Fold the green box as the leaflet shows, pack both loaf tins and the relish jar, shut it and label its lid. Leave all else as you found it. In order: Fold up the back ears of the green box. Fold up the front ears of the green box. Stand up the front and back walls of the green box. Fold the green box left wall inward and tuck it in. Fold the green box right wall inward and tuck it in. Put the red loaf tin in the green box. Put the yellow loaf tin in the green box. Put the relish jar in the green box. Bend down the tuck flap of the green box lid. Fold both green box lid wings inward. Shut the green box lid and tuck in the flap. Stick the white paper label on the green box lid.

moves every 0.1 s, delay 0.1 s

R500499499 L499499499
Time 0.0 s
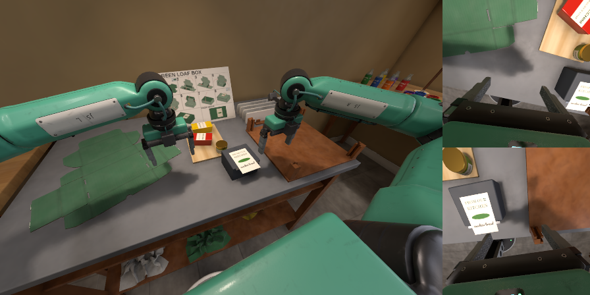C542 R550591352500600500591500541110e636549321 L463587337500600500591500541110e384543290 E476542

R500497499 L499497499
R499492498e499493501 L500493498e501494501
R499486498e499486501 L500486498e501487501
R499479498e499480501 L500480498e500481501
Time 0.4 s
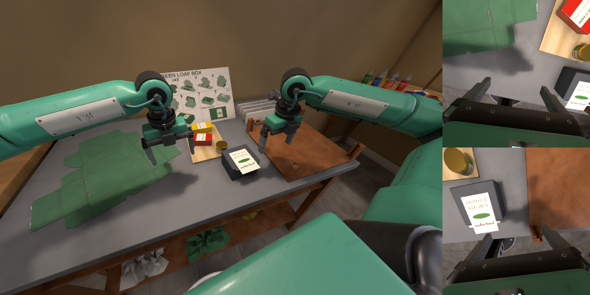C542 R550590352500600500591500541110e636549321 L463587337500600500591500541110e384543289 E476542

R500474499e499477501 L499475498e501478501
R500471499e499476502 L499472499e501476500
R500474499e499477502 L499474499e501477500
R499477498e499478501 L500477499e501479501
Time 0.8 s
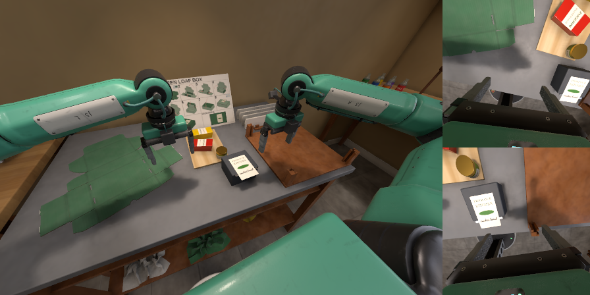C542 R551589352500600500591500541110e636550321 L463586337500600500591500541110e384543289 E476542

R499479498e499479501 L500478498e501481501
R499479499e499480501 L500479499e501481501
R500480499e499481501 L499481499e500482501
R500478499e499479501 L499479499e500480501
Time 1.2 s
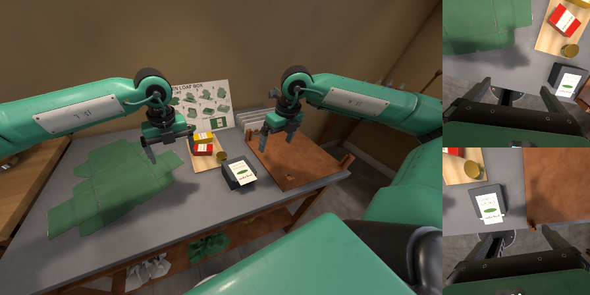C542 R550589352500600500591500541110e636549321 L463585337500600500591500541110e384542289 E476542

R499476498e499476501 L499476498e500478500
R499479498e499478501 L500478498e501480501
R499479498e499480501 L500479498e501481501
R500479499e499480501 L500479499e501481501
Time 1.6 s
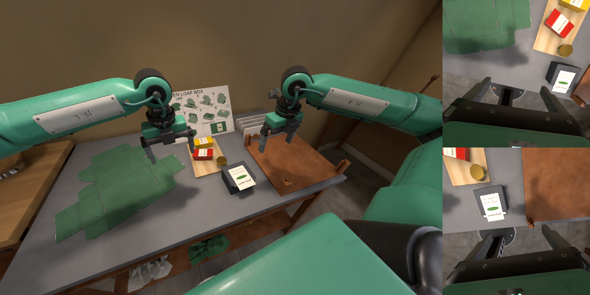C542 R550589352500600500591500541110e636549321 L463586337500600500591500541110e384543290 E476542

R500479499e499480501 L499480499e500481501
R500481498e499479501 L499482498e500482501
R499485498e500481501 L499486498e500484501
Re499489501 L499492498
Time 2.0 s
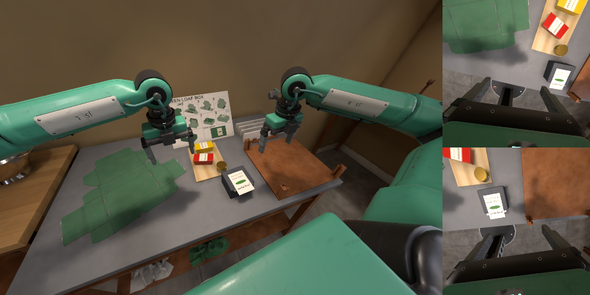C542 R550590352500600500591500541110e636550321 L463587337500600500591500541110e384543289 E476542

hold
hold
L500498499
hold
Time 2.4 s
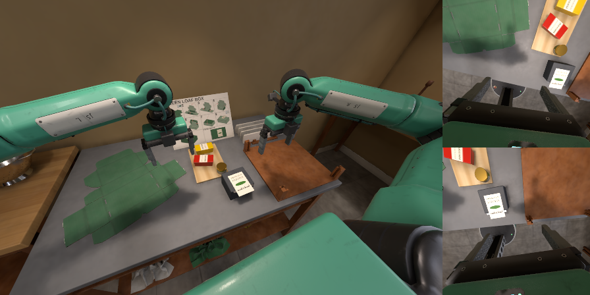C542 R550591352500600500591500541110e636549320 L463587337500600500591500541110e384543289 E476542

hold
E511501
E537502
R500498499 E571505
E603507
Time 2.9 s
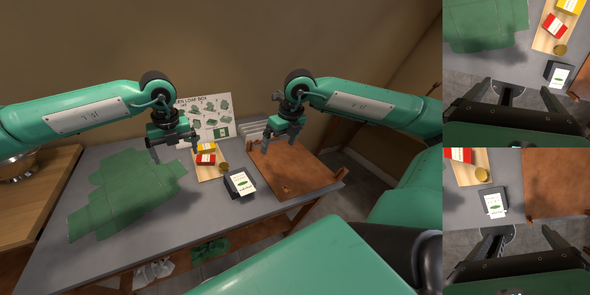C542 R555591350500600500593500537110e640549315 L467587339500600500593500537110e387542294 E478542

E624508
E630508
E619508
E593506
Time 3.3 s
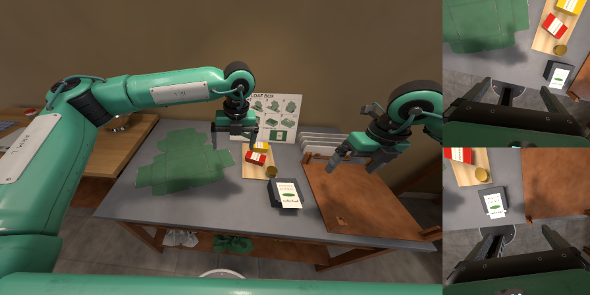C543 R603590313500600500600500492110e662548244 L519587343500600500600500492110e427542340 E505544

E557504
hold
hold
hold
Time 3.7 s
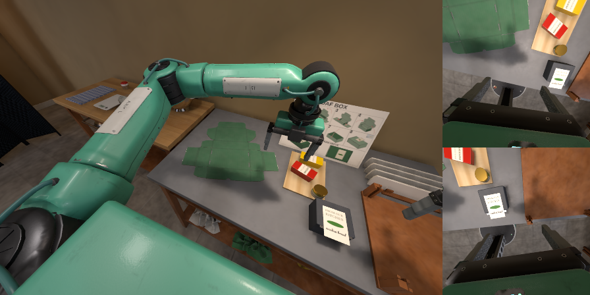C545 R623589278500600500592500461110e658548194 L553586333500600500592500461110e464542358 E523545

hold
hold
hold
R492507524500500500488 L485508518500499500488
R486514549500499500471 L471517537500499500471
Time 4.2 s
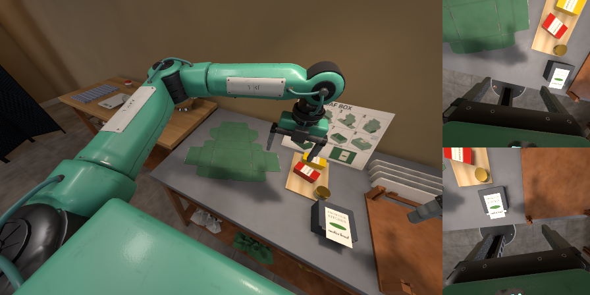C545 R623590278500600500592500460110e658548192 L554586333500600500592500460108e465542359 E524545

R481519564 L462522549500498499500
R481519565500498499483 L462522549500498499483
R483518561e494491565 L465520544500498500500
R484517559501498500482e489491565 L467519542500498500483
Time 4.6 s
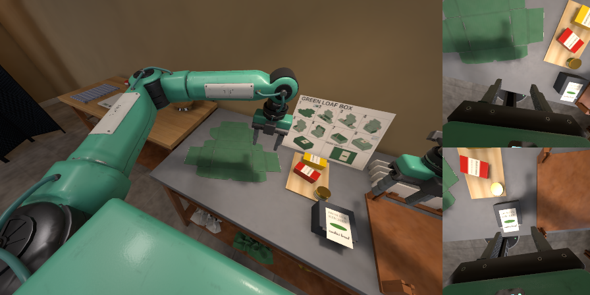C545 R617598302501600499593499462064e659542216 L539596351501600500593499462064e449548360 E524545

R485518560501498500500 L466520543
R484519562501498500483 L464521546501498500483
R483518562501498500500 L464521546
R483518561501498500483 L465520545500498500483e476509497
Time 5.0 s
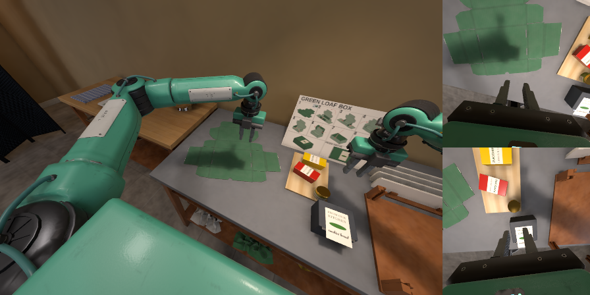C545 R611606328500600499593500464028e653541243 L525605371500600500594500465029e434554361 E524545

R483518560501498500500 L466520544500498500500e478508496
R484518561501498500489 L466520545501498500488e482509497
R484519560501498500500 L466521544e486510497
R485515558 L468518542500498500500
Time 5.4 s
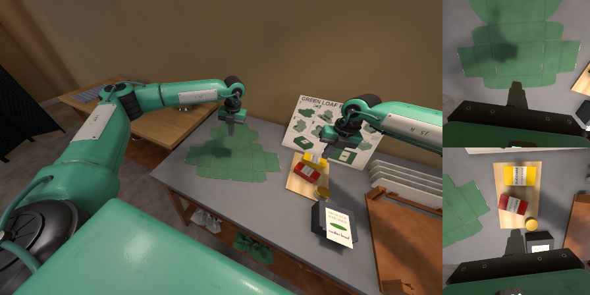C545 R605614354500600499594500467000e642544266 L511614390500600500594500467000e424558359 E524545

R490510535 L479511526
R496503513
hold
L502497496
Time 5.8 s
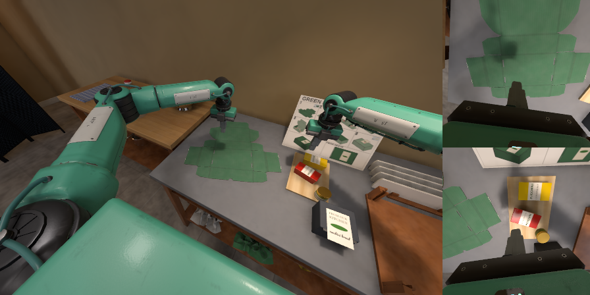C545 R601618366500600499595500468000e632548279 L504618399501600499595499468000e420560357 E524545

hold
R500499500
hold
R500498499
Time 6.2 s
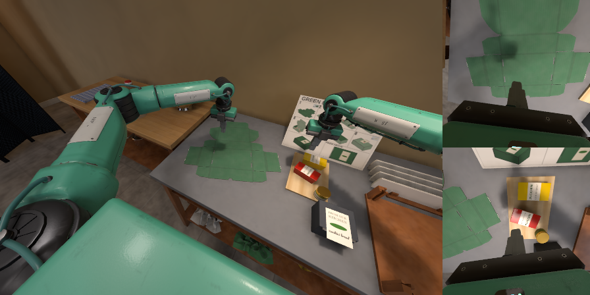C545 R601618366500600500595500468000e632548279 L504618399500600500595500468000e420560358 E524545

hold
hold
hold
hold
B503501505
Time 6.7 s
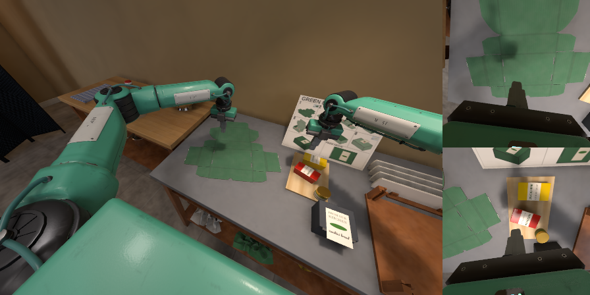C545 R601618366500600500595500468000e632548279 L504618399500600500595500468000e420560358 E524545

B512503519
B524506537
B534509552
B538510558
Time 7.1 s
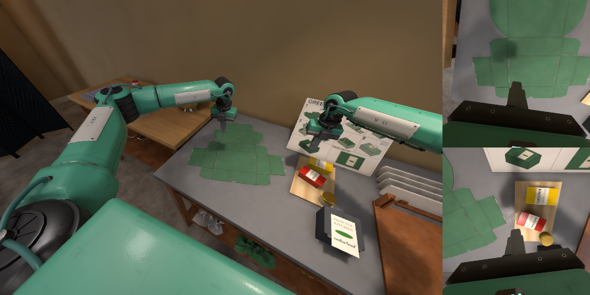C544 R602617367500600501595500468000e632549282 L504617400500600500595500468000e420560360 E524545

B536510555
B528507543
B515504525
hold
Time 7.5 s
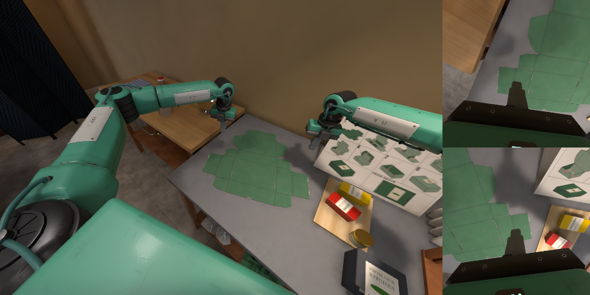C545 R601618365500600499595500468000e632548277 L504619398500600499595499469000e420559355 E524545

hold
hold
R500501502500499500500
R499502503
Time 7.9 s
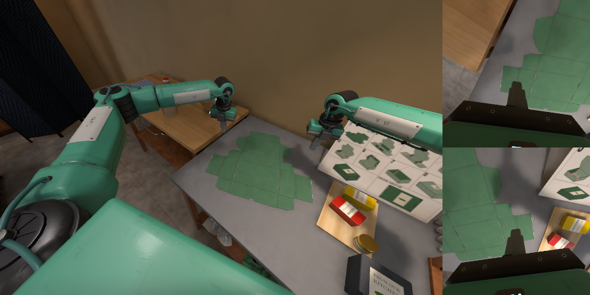C545 R602617366500600500595500468000e632548280 L504617399500600500595500468000e420559359 E524545

hold
hold
hold
hold
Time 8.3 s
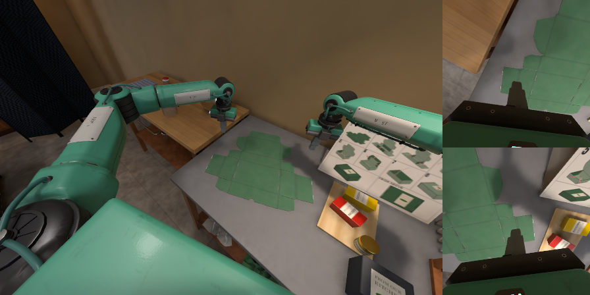C545 R601618366500600500595500469000e632548279 L504618399500600500595500468000e420560357 E524545

hold
hold
R498499499500501501500
R495499499501502503500
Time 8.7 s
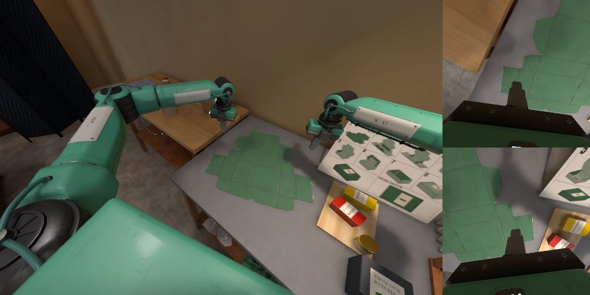C545 R602618366500600500595500468000e632548279 L504618399500600500595500468000e420560358 E524545

R490500501502504505500e498501502
R484500502502506507500e497501503
R478499504503508510500e498504503
R473498505503510514500e499505502
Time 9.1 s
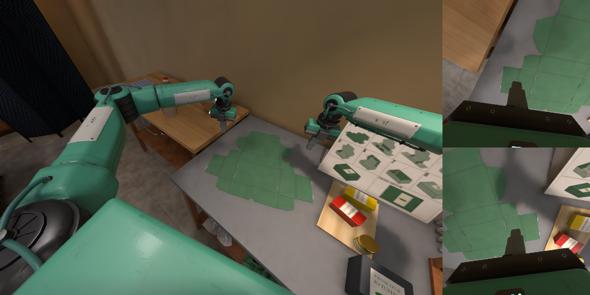C545 R597618367494600502593507463000e632548279 L504618399500600500595500468000e420560358 E524545

R469496506503513517500e499504502
R465494507502516519500e499504501
R461490509502518522500e499504502
R459486511501521525500e500503500
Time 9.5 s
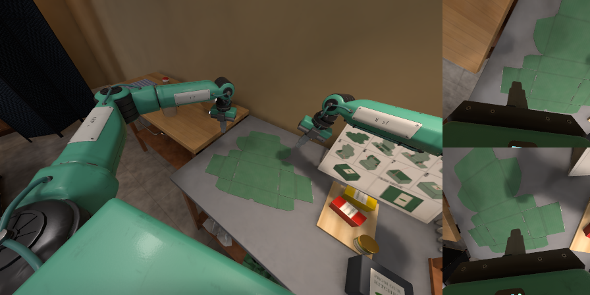C545 R585617370473596509581528448000e633549279 L504618399500600500595500468000e420560358 E524545

R458481513499524527500e500504500
R459477515496527530500e500508501
R461472517494529533500e500506501
R466468519492531534500e501507500
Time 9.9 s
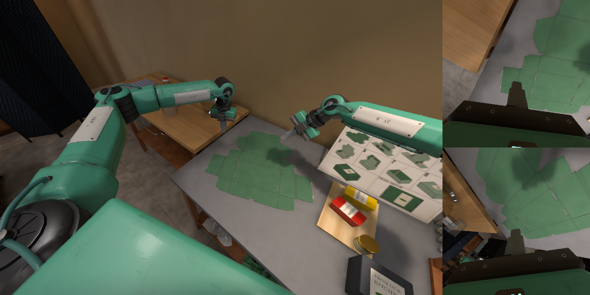C545 R567610376444580522543551425000e633550279 L504618399500600500595500468000e420560358 E524545

R472464522488533537500e501506499
R480462525485534539500e500507501
R489463528482536541500e501507499
R499466529479536543500e501510500
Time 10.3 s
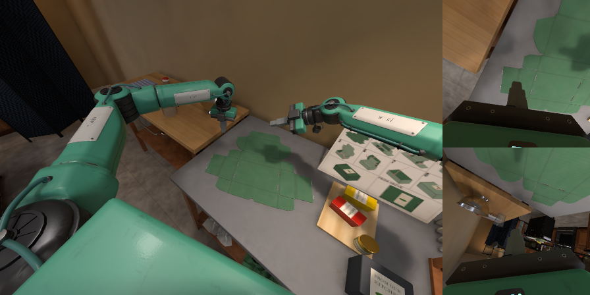C545 R555596385425550543478542412000e634551278 L504618399500600500595500468000e420559358 E524545

R509471529477537544500e501508500
R517478528474537545500e501509500
R520486524473535544500e500507500
R520494519472532543500
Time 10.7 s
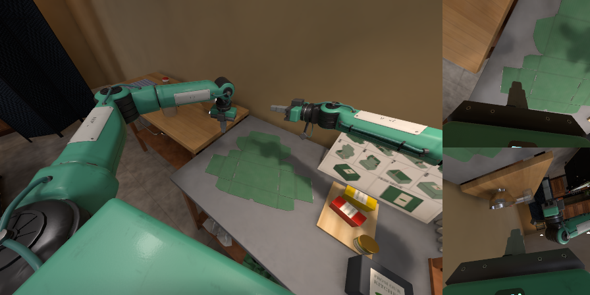C545 R558585398433524570426482435000e635553277 L504618399500600500595500468000e420560358 E524545

R515501514472528540500
R509504509473525538500
R503510503472523536500e493499508
R502515498471523534500
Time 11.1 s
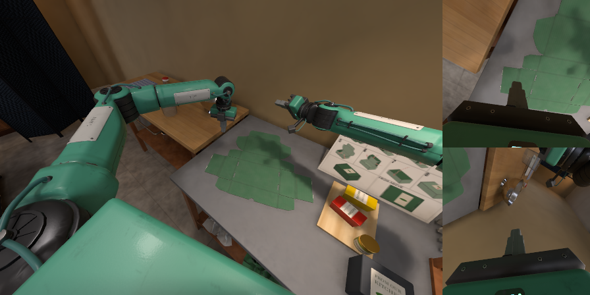C545 R564583405454522586439422487000e634552278 L504617399500600500595500468000e420559358 E524545

R504519495469524534500
R510521493468528534500
R516519491467531533500
R519519486466534532500e493490506
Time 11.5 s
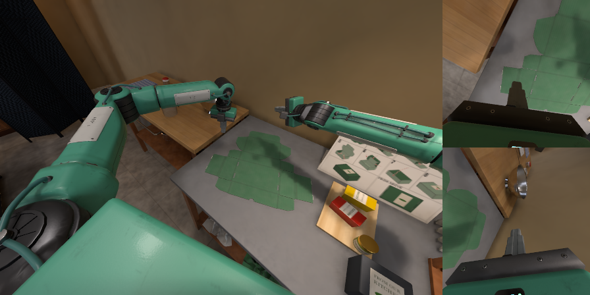C545 R566592404470542586488409540000e632551280 L504618399500600500595500468000e420560358 E524545

R519517479465536530500e493486505
R517514472465538528500e494488504
R517508469466538525500e494489504
R520500469469537520500
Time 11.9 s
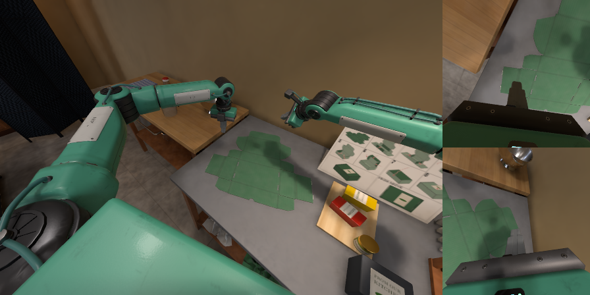C545 R574599397486572568552447567000e630546281 L504618399500600500595500468000e420560358 E524545

R525490471473536515500
R529483474477535511500
R531479476481533508500e498492500
R529478477483530506500e499495499
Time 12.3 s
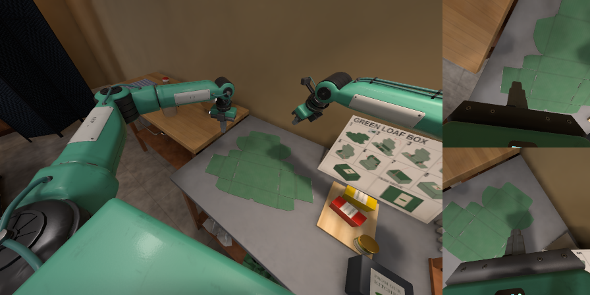C545 R584597385495591540591487540000e630540280 L504618399500600500595500468000e420560358 E524545

R527477477485528505500e499495500
R523478478486525504500e498493500
R519479479488522503500e498494500
R515480480489520502500e497495501
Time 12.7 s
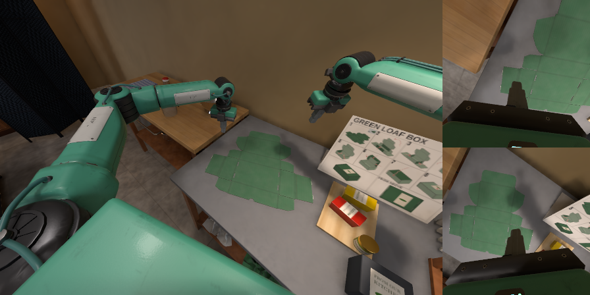C545 R595588376500598519600500502000e630537279 L504618399500600500595500468000e420560358 E524545

R512482482490517502500e497496501
R510485484492514501500e497497503
R508488487494511501500
R505490489495508501500
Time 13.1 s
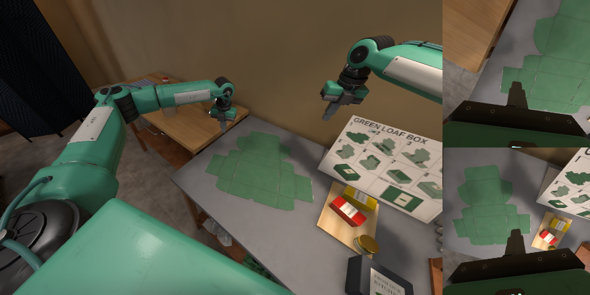C545 R601581369500600505597501476000e630534278 L504618399500600500595500468000e420560358 E524545

R503493492497505500500
R502496495498502500500
R501498498
R500499499500500500500
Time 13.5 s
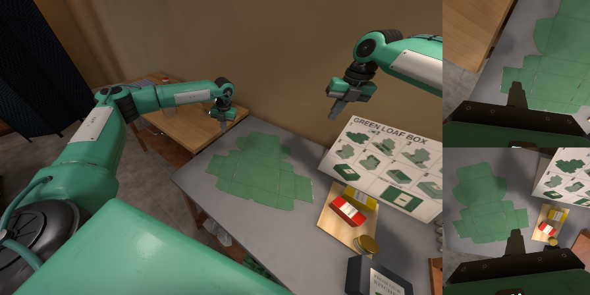C545 R602578366500600500595500468000e630533277 L504618399500600500595500468000e420560358 E524545

hold
hold
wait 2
R500499497
hold
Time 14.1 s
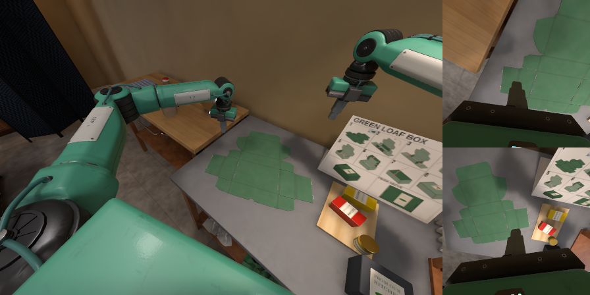C545 R602578366500600500595500468000e630533278 L504618399500600500595500468000e420560358 E524545

hold
hold
hold
L502499497500499499500
L505499495498498497500
